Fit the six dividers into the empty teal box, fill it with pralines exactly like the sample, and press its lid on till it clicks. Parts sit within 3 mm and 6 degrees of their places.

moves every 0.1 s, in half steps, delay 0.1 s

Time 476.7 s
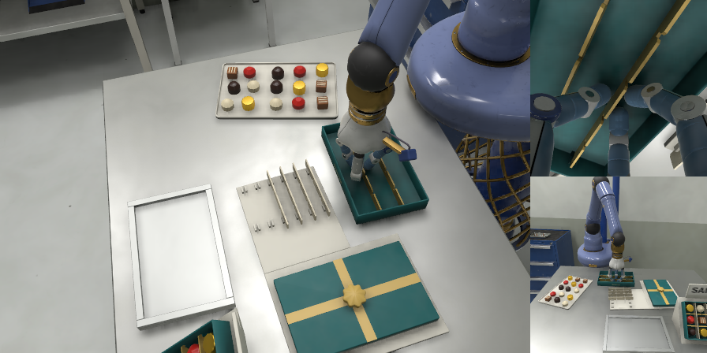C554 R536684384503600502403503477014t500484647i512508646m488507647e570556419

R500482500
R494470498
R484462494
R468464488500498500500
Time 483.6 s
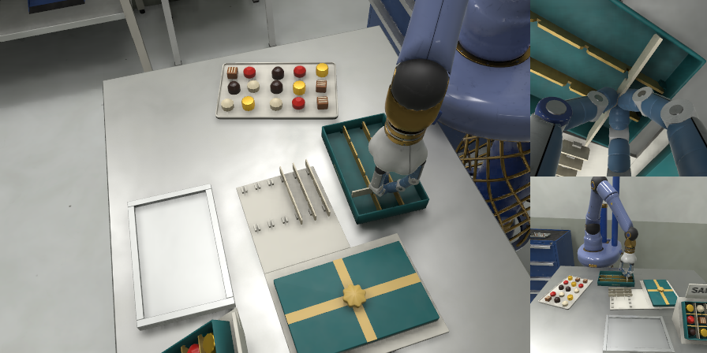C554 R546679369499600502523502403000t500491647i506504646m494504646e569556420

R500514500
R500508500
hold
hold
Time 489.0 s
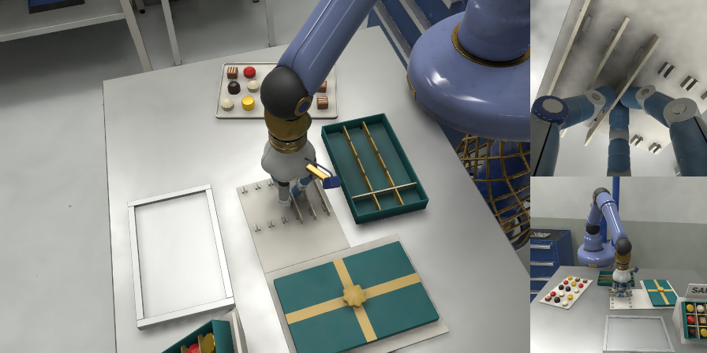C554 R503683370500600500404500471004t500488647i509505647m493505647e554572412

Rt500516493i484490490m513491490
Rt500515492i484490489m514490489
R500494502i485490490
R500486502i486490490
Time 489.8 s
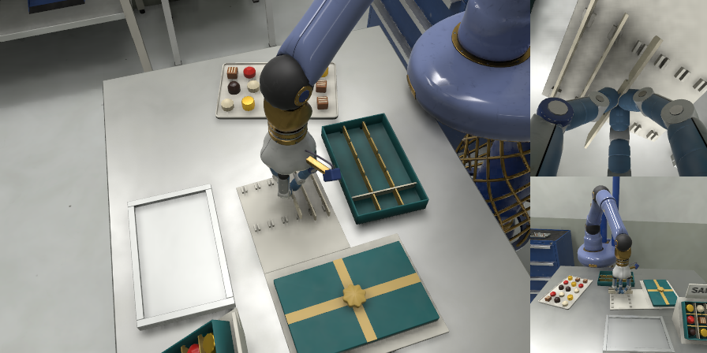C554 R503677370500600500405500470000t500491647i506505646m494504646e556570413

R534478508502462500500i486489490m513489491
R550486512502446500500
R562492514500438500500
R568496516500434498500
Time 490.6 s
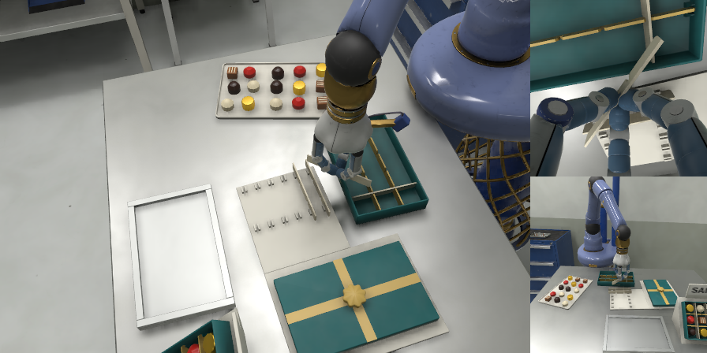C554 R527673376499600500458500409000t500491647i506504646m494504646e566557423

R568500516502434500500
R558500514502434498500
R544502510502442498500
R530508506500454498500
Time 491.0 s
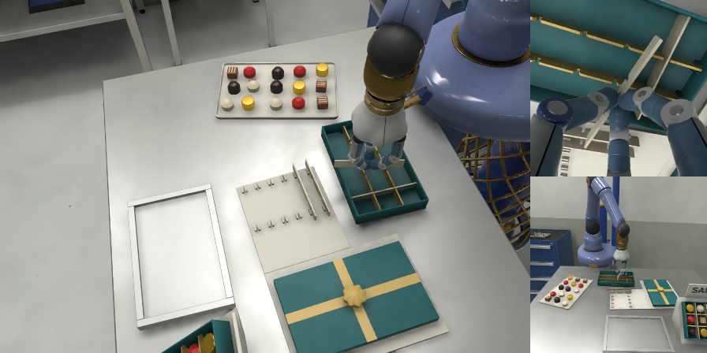C554 R541673379499600500506500400000t500491647i506504646m494504646e572552427

R516510504500472498500
hold
Ri487487490m511489491
R500498500500500500500
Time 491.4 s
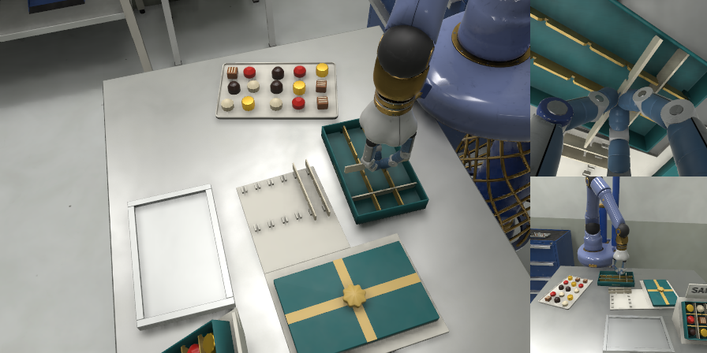C554 R544674380500600500524500403000t500491647i506504646m494504646e572552429

hold
R498502500502500502500
R496508498504500508500
R498510498504500514500
R500508500502500514500
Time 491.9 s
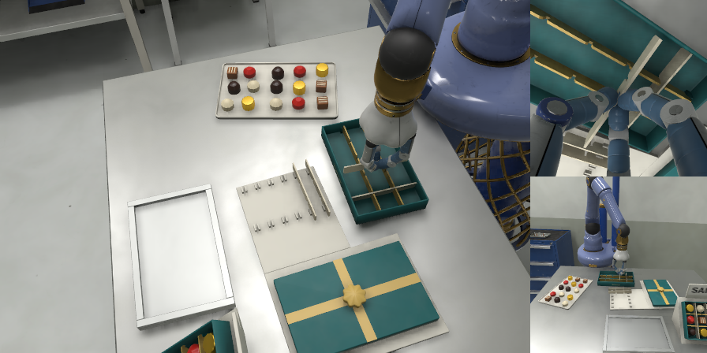C554 R543675380497600501524502403000t500491647i506504646m494504646e572552427

R504504502498500510500
R508502502498500506500i488488490m510489492
R506504502502500496500
R502508502504500486500
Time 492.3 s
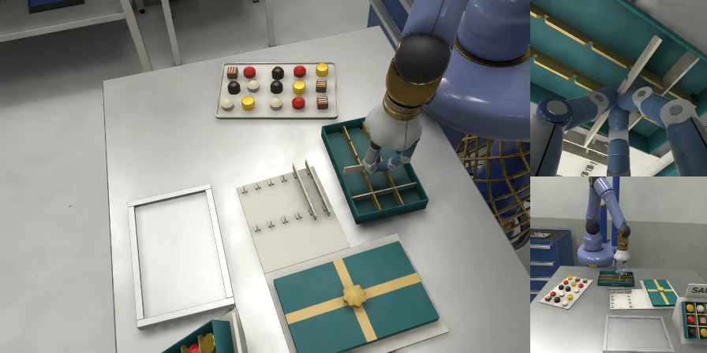C554 R544676380490599501524503403000t500491647i506504646m494504646e575551425

R496514500504500482500
R494516498502498486500
R496516498502498492500
R498514500
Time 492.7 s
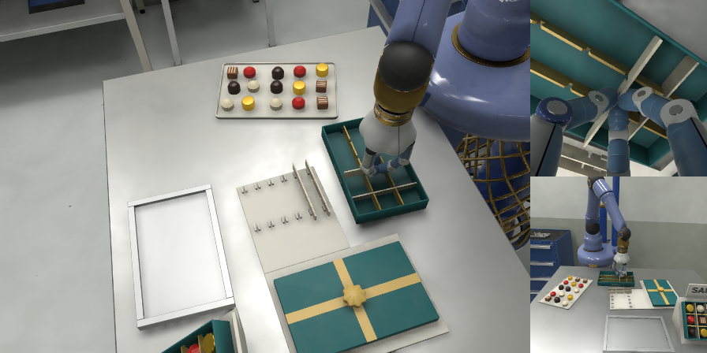C554 R544679380500600504525504403000t500491647i506504646m494504646e569555425

R500510500
hold
Rt500515491i489487490
hold
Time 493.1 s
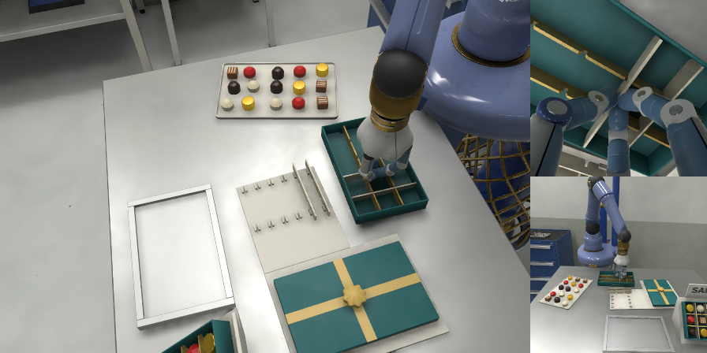C554 R544681380501600505525504403000t500491647i506504646m494504646e567556424

R500500500
Rt500508496i494493496m505495497
Rt500501500i500501500m500501500
Rt500499500i501501500m499501500
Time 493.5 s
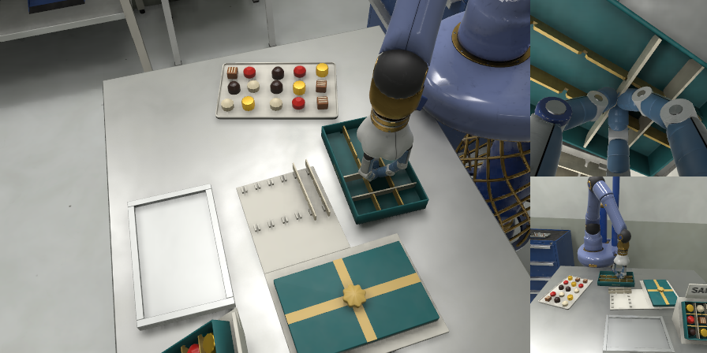C554 R544681380501600505525504403000t500490647i506503646m494503646e567556424

Rt500499500i501501500m499500500
Rt500498499i502500499m498500499
Rt500498499i502500499m497501499
Rt500495499i506502500m494503500
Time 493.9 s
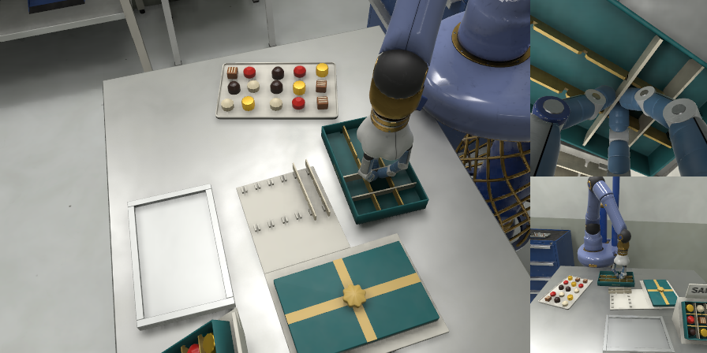C554 R544681380501600504525504403004t500488647i507505646m492505646e567556424

Rt500497500
Ri504502501m497502501
hold
R500494500
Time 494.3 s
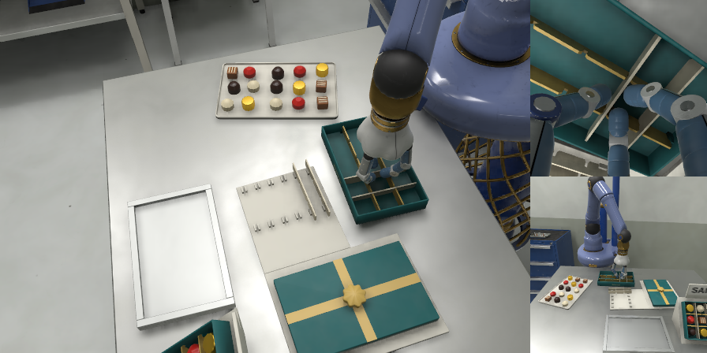C554 R544681380501600504525504403014t500484647i513507646m487508646e567556424

R500482500
R496474500500508500500
R490472498500522500500
R478476496500538500500
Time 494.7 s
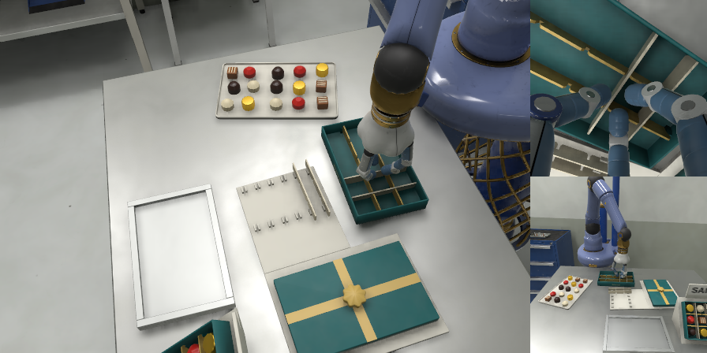C554 R543678380501600504523504403015t500484647i513507646m487508647e569555425

R464484492500554502500
R450492490500564502500
R440496488500568502500
R438498486498566502500
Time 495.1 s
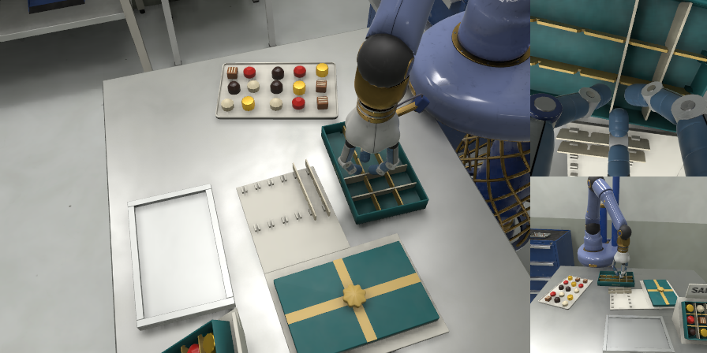C554 R536674378502600504485504401015t500484647i513507646m487508647e568555424

R436500486498566504500
R436500486498566504500
R436500486498566504500
R442500488498566504500
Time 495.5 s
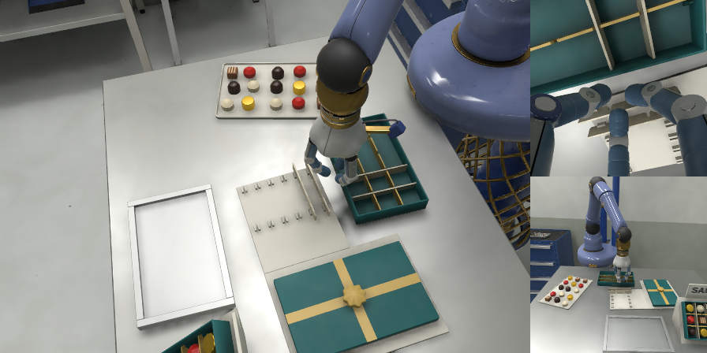C554 R522674375502600502439503421015t500484647i513507646m487508647e564560420

R450498488498566504500
R462500492498558504500
R474504494498546502500
R486504496498528502500
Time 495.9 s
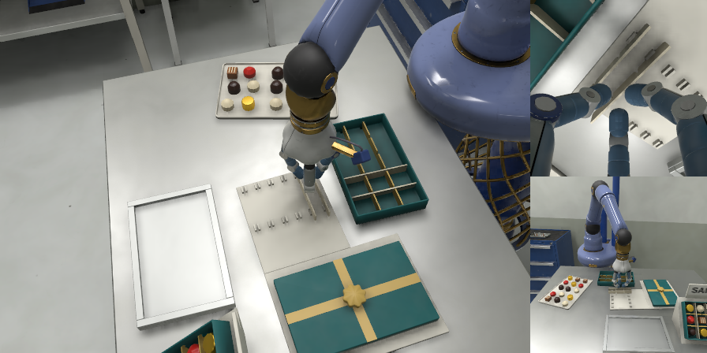C554 R511674372501600501409501458015t500484647i513507646m487508647e561564416

R494502500500512502500
hold
hold
R500520500
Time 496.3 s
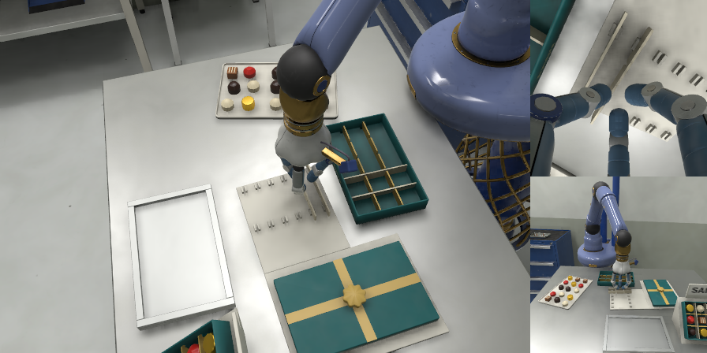C554 R509675372500600501404500471015t500484647i513507646m487508647e560565415

R500540500
R500538500
R500524500
R502510502
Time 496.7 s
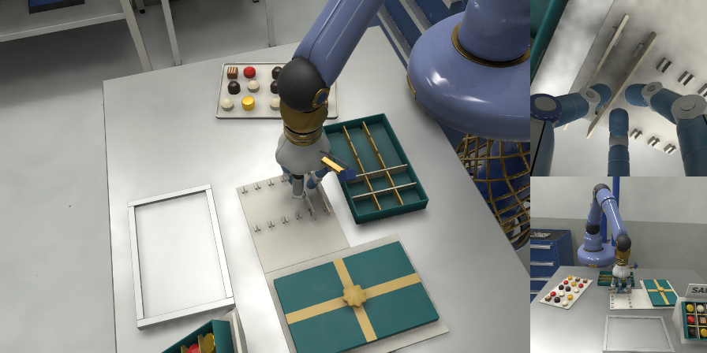C554 R509681372500600501404500470015t500484647i513507646m487508647e558568413

R500504502
R500500500
R500500500498500500500
hold
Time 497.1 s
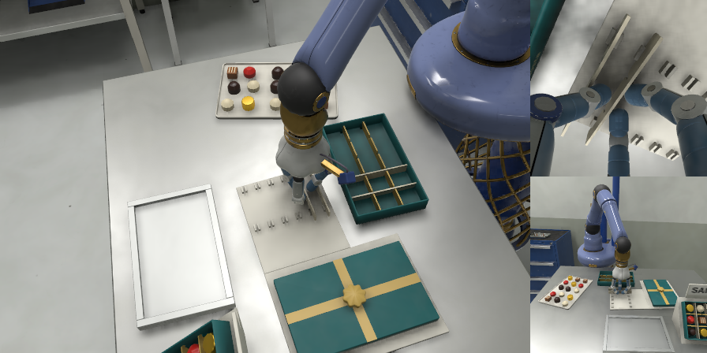C554 R509683372500600500404500470015t500484647i513507646m487508647e558569413

hold
Rt500503500i498499500m502498500
Rt500505500i496498500m504497500
Rt500505500i496498500m504497500
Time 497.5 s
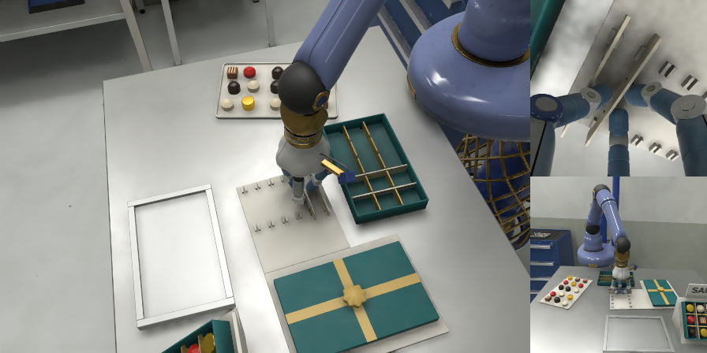C554 R509683372500600500404500470013t500486647i512507647m487507647e558569413

Rt500505500i496498500m505498500
Rt500505500i496498500m505497500
Rt500500499i495497500m501500500
Rt500499499i495497499
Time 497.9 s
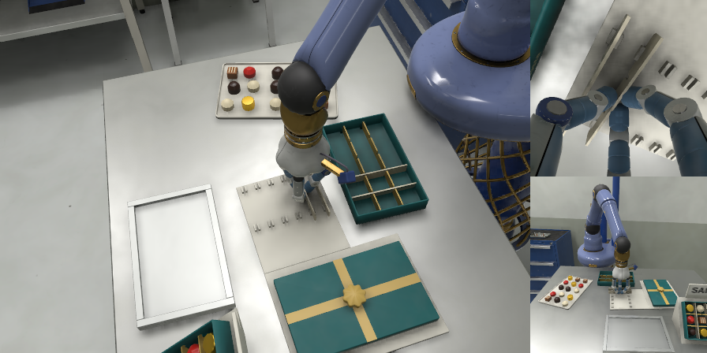C554 R509683372500600500404500470004t500490648i509506647m492505648e558568413

Rt500505498i497497498m505496497
Rt500511496i491494494m512493494
Rt500516493i486491489m517490489
R500498500t500515492i484490488m517490489
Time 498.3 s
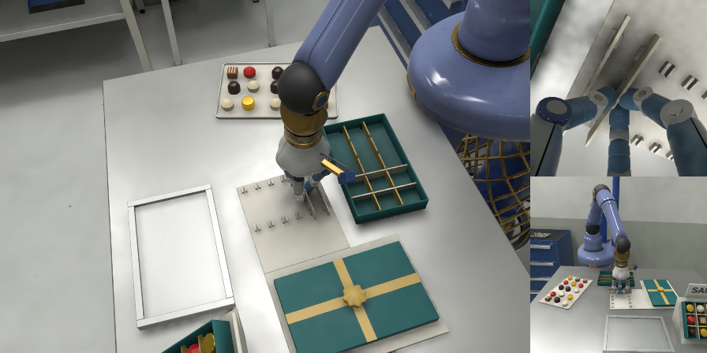C554 R509683372500600500404500470001t500491647i506505647m494505647e558569413

R500490500i485490489
R500480500
R500472500
R502466500500498500500
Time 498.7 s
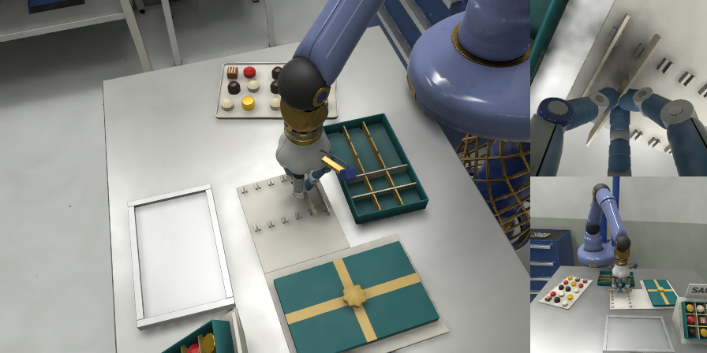C554 R509680372500600500404500470000t500491647i506504646m494505646e558568414

R510466506500486500500
R520474512500470500500
R534482520502454500500
R544490524502440500500
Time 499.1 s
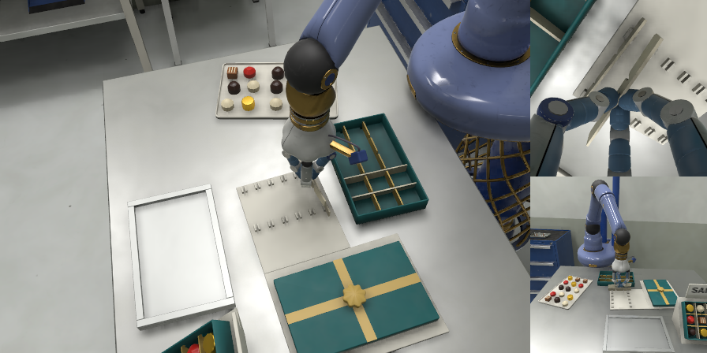C554 R512674374500600500410500456000t500491647i506504646m494505646e561563417

R552494528500436500500
R556498532500434498500
R556500534502432498500
R556500532502434498500
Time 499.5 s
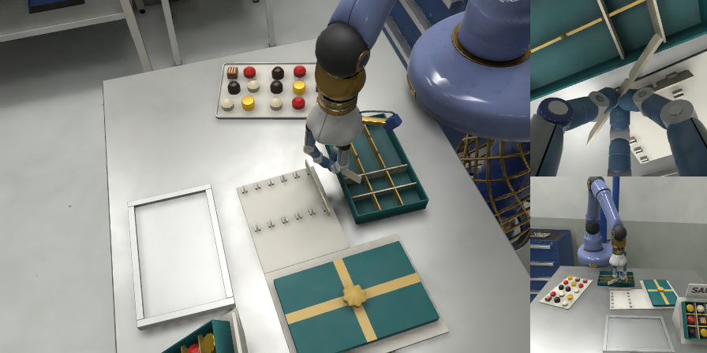C554 R523673380500600500441499419000t500491647i506504646m494505646e566557424

R558500530500434500500
R556500530500434500500
R550500528502434498500
R540500524502436498500
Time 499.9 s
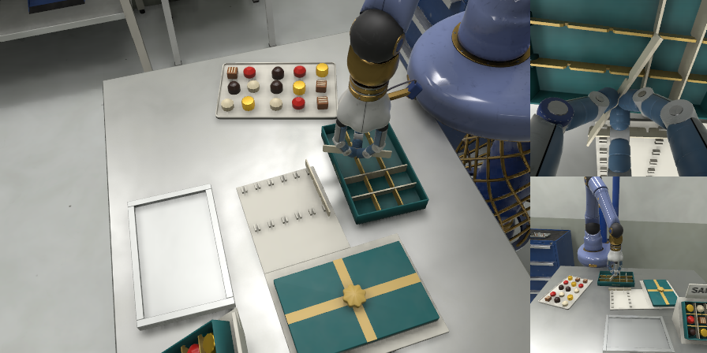C554 R536673387499600499488499401000t500491647i506504646m494505646e572551430

R528506516502450498500
R518510510502464498500
R508508504500480498500
R502502502
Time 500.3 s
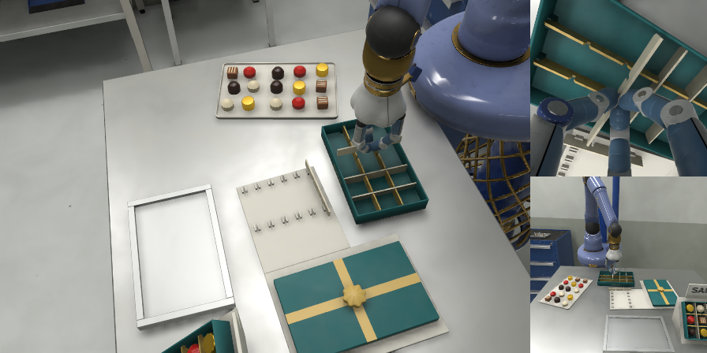C554 R541674390500600500522500403000t500491647i506504646m494505646e573550433

R500500502500500500500
R500500500
hold
R500500500500500502500
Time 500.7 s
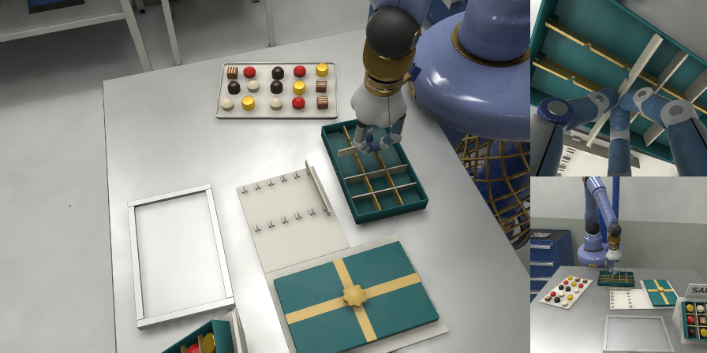C554 R541674390500600500524500403000t500491647i506504646m494505646e573550434

R498502500500502508500
R496506498500502514500
R498508498500502516500
R500506500498502516500
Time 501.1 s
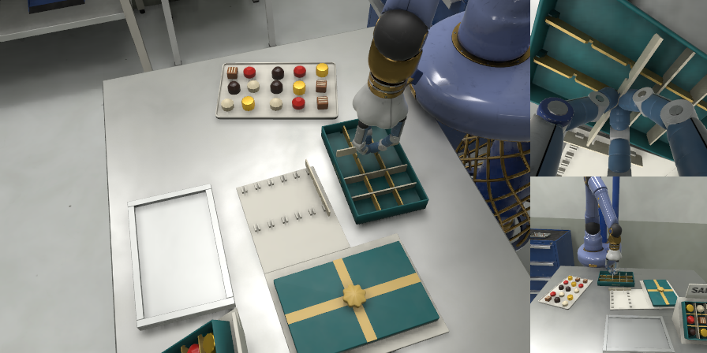C554 R541675390493600500523501403000t500491647i506504646m494505646e575549432

R506504502
R510504502500500502500
R504506500502500490500
R498510500504500482500
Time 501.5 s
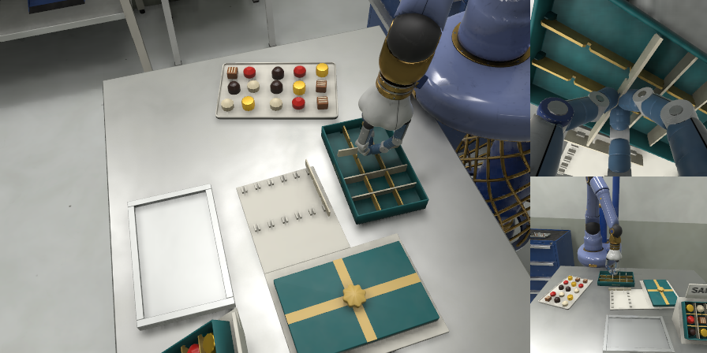C554 R542676390489599500522502402000t500491647i506504646m494505646e578549431

R494516500504500482500
R496518500502498488500
R498516500
R498514500500500500500
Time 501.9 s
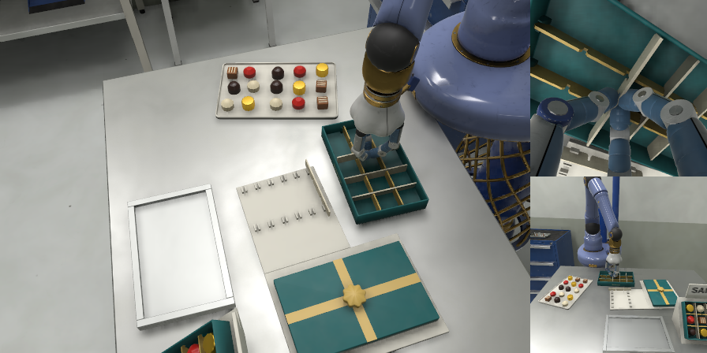C554 R541680390500600502522502403000t500491647i506504646m494505646e570552431

hold
R500502500
hold
hold
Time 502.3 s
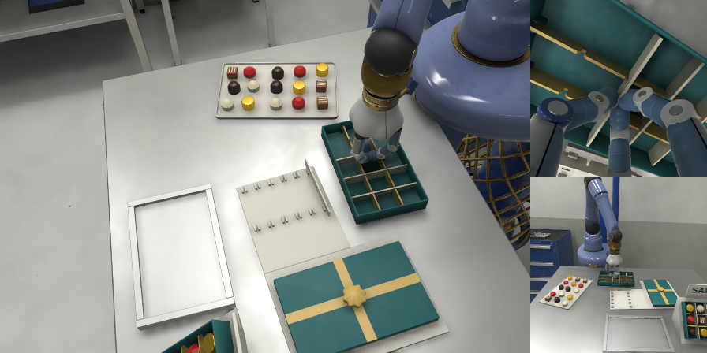C554 R541681390499600502522502403000t500491647i506504646m494505646e569553430

Ri486491490m515490490
Rt500507497i493495496m507495496
Rt500499500i500500501m500500501
Ri501500500m499500500
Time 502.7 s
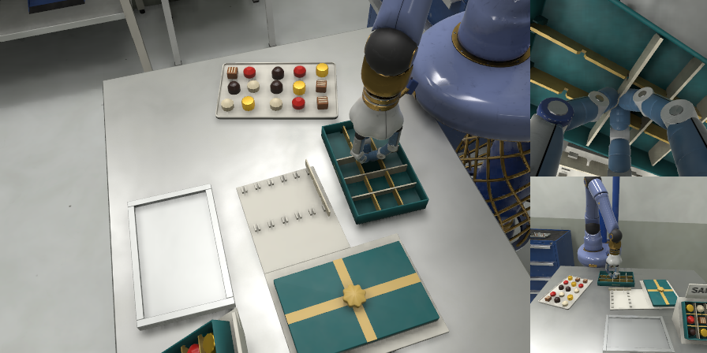C554 R541681390499600502522502403001t500491647i506505647m494505647e569553430

Rt500499499i501500499m499501499
Rt500499499i502501499m498501499
Rt500497499i503501499m497501499
Rt500495500i505502500m495502500
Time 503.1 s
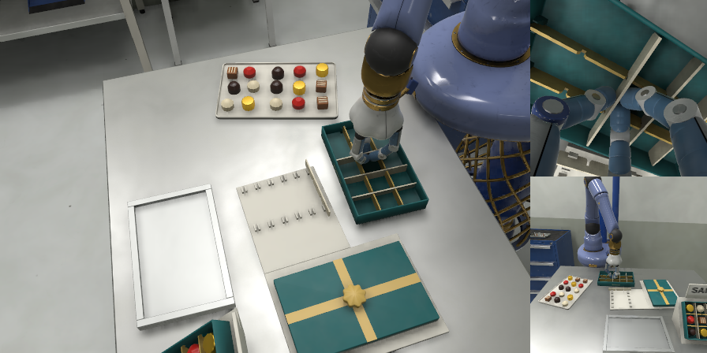C554 R541681390499600502522502403005t500488647i508506646m492506646e569553430

Rt500496500m495502500
Rt500498500
Ri502501500m498500500
R500492500i501500500
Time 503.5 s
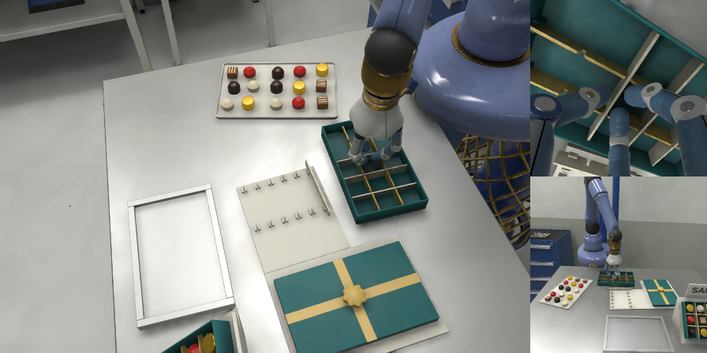C554 R541681390499600502522502403014t500484647i512508646m487508646e569553430

R500480500
R498474498500508500500
R492472496500522500500
R482476488500540500500
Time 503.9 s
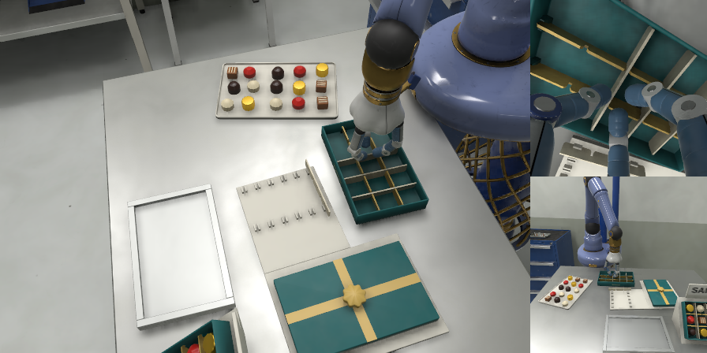C554 R541677390499600502518502402015t500484646i513508646m487508646e571552431

R470486482500554500500
R462494478500562500500
R456498474498566500500
R454498472498566502500
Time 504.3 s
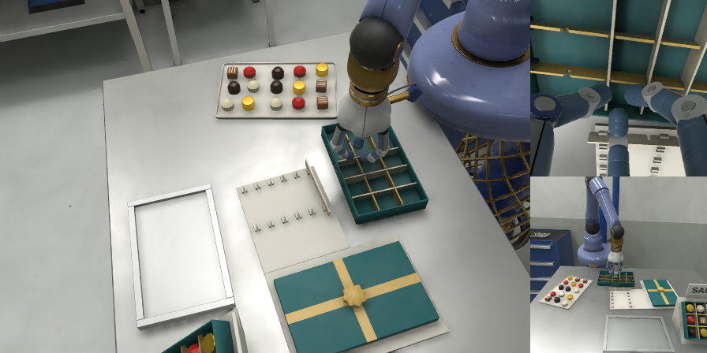C554 R534674385500600502477502403015t500484646i513508646m487508646e571553429

R452498472500566502500
R452500470498566502500
R452500470498566502500
R456498474498564502500
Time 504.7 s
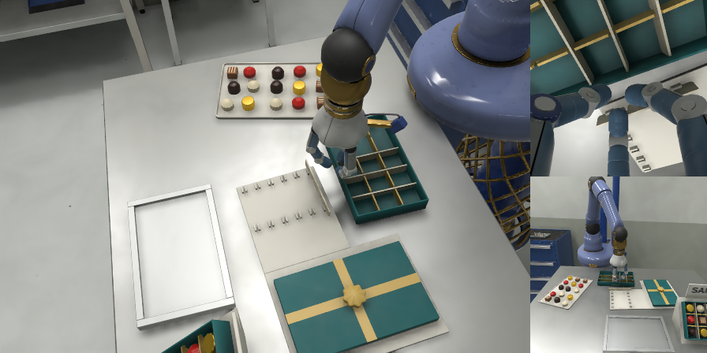C554 R523674379501600501432501426015t500484646i513508646m487508646e566557423

R462500478498564502500
R472502482498558502500
R482504488498544502500
R492504494498526500500
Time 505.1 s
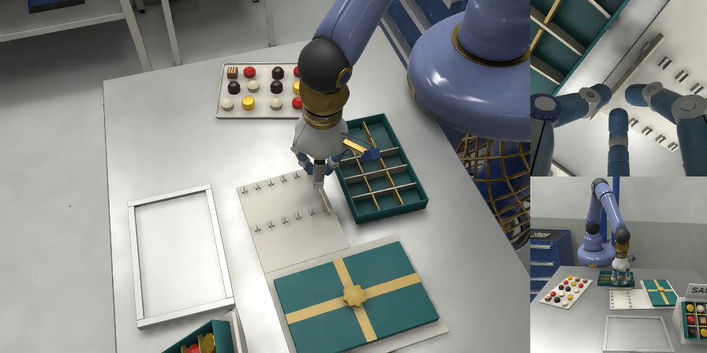C554 R516674374500600500407500463015t500484646i513508646m487508646e564561417

hold
hold
R500502500
R500520500
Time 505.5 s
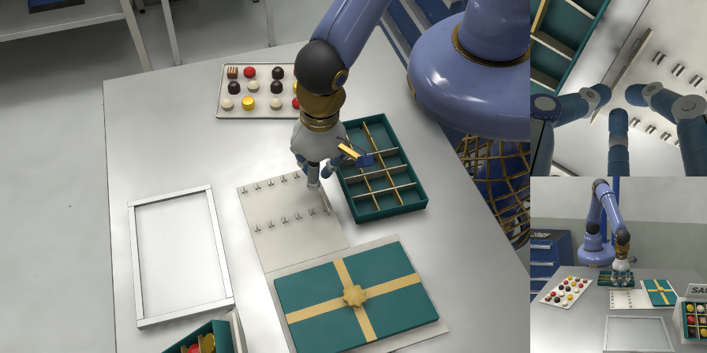C554 R515675374500600500404500471015t500484646i513508646m487508646e563562416

R500536500500500502500
R500536500
R500524500
R500512502
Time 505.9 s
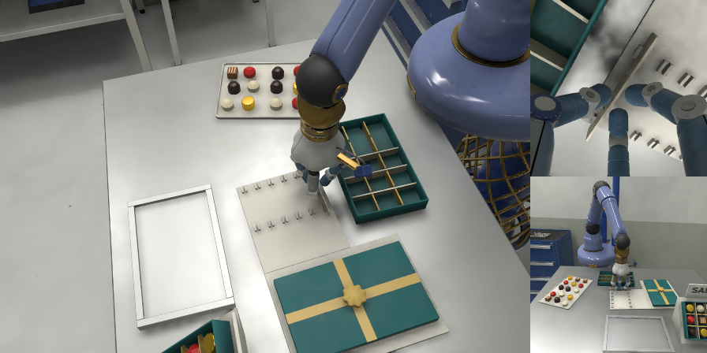C554 R515682374500600500404500470015t500484646i513508646m487508646e562564415

hold
hold
hold
Rt500505500i496498500m504498500
hold
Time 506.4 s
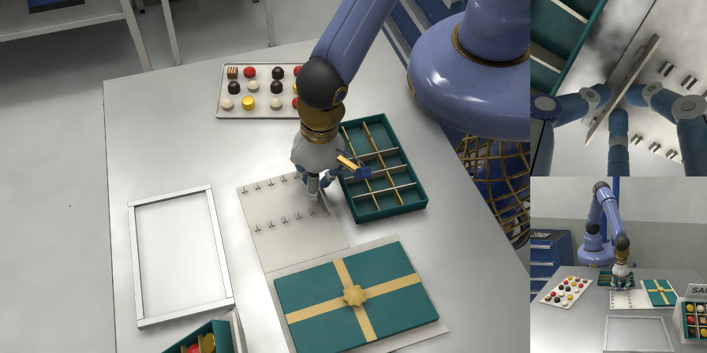C554 R515683374500600500404500470015t500484646i513508646m487507646e561565414

Rt500505500i496498500m504498500
Rt500505500i496497500m504498500
Rt500501500i496497500m504498500
Rt500499500i495497500m500499500
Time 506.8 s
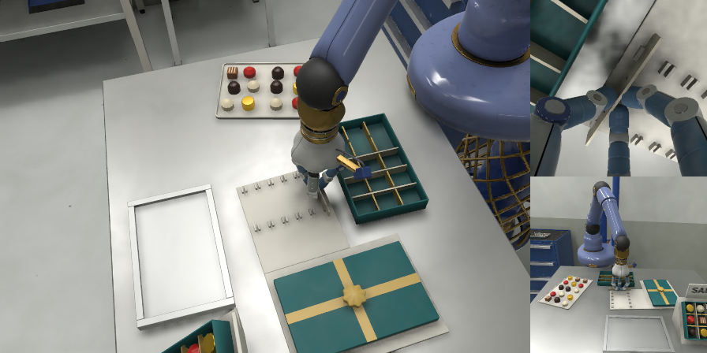C554 R515682374500600500404500470005t500490647i509506647m491506647e561565414

Rt500503499i498498499m501498499
Rt500508497i493495495m507495496
Rt500513494i488492491m513492492
Rt500515492i484490488m516490489
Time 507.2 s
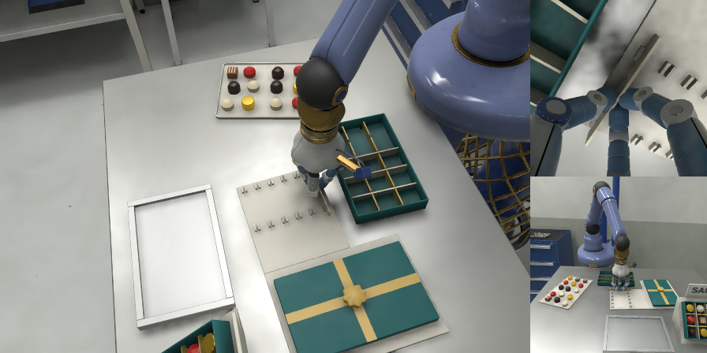C554 R515682374500600500404500470001t500490647i506504647m493505646e561565414

R500494500i485491489
R500486500
R500476500
R500468500i486490490
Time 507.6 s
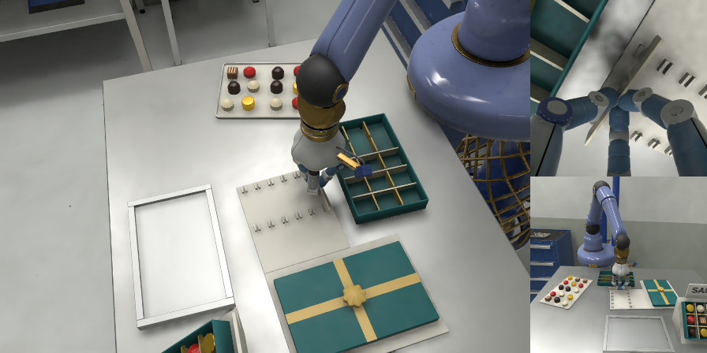C554 R515681374500600500404499470000t500491647i505504646m494504646e562564415

R504466504502492500500
R510470512502478500500
R520478522500462500500
R530486534500446498500
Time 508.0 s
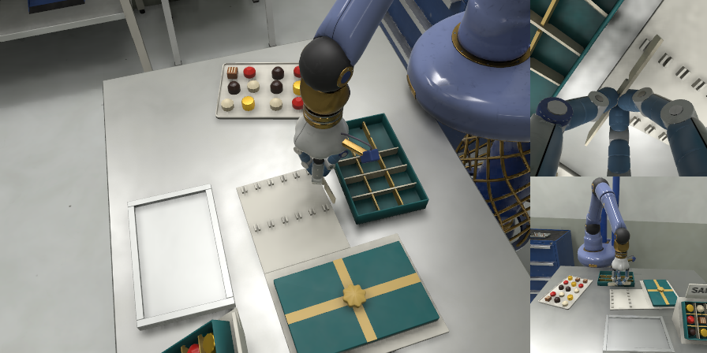C554 R517674375499600500408499460000t500491647i505504646m494504646e564561417

R536492540500438498500
R540496544500434500500
R542500546502434500500
R542500546502434500500
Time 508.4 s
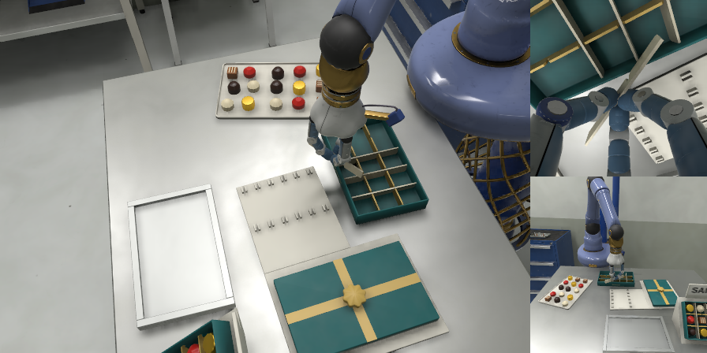C554 R525672384499600499437499423000t500491647i505504646m494504646e568555425

R540500546502434498500
R542500546502434498500
R538500544500434498500
R534500538500434498500
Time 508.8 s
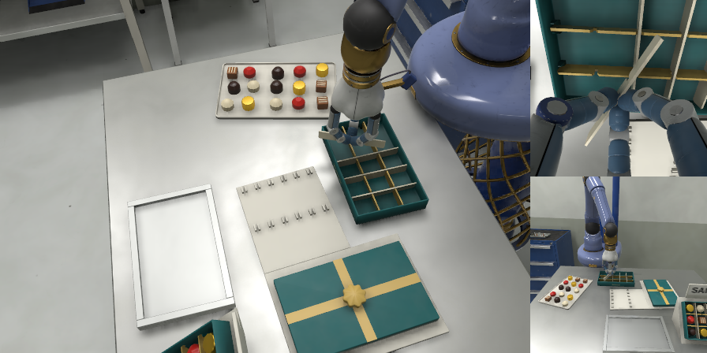C554 R534673394499600500482500402000t500491647i505504646m494504646e573550433

R526502528502442500500
R518508518502454500500
R508508510500472498500
R502506504500488498500
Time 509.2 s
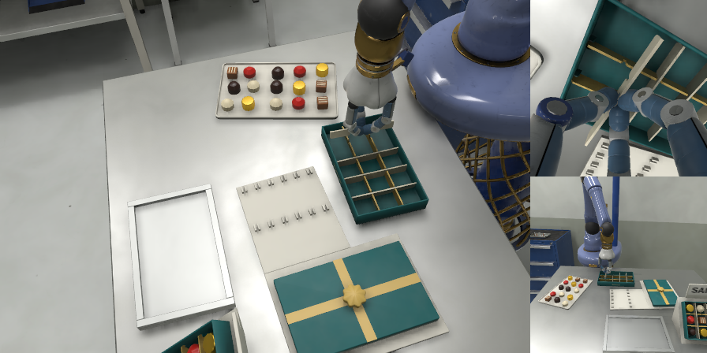C554 R539674400500600500521500402000t500491647i505504646m494504646e575548438

R500502502
hold
hold
R498502498504500510500
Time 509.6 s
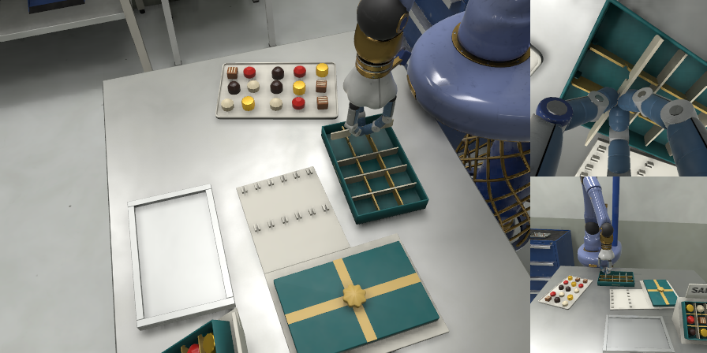C554 R539674400500600500524500403000t500491647i505504646m494504646e575548438

R496506498508500518500
R500508498504500518500
R502506500498500514500
R506504502498500508500t500514492i487490491
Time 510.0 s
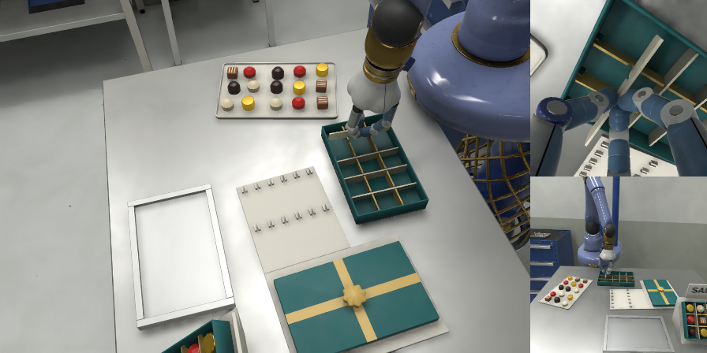C554 R538676400489599502524505403000t500491647i505504646m494504646e577548435

R508502502500500502500
R504506500504500492500
R498512500504500482500
R494516500504500482500
